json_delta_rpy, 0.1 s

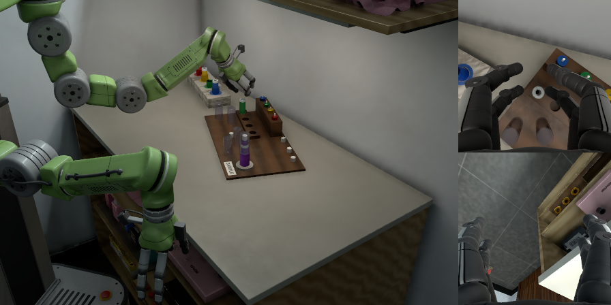R 581 -236 840, 0 0 -100, 0 100 0, 126, tips 18 -74 147, 18 74 147, -18 74 147, -18 -74 147. L 531 606 912, 26 54 -80, 90 -44 -1, 32, tips 18 24 147, 18 -24 146, -18 -24 146, -18 24 146. Base. Camera 920 -890 1556, -25 83 -51, 96 28 -1

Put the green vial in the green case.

{"left": {"position": {"x": 0.8, "y": -1.0, "z": -1.0}}}
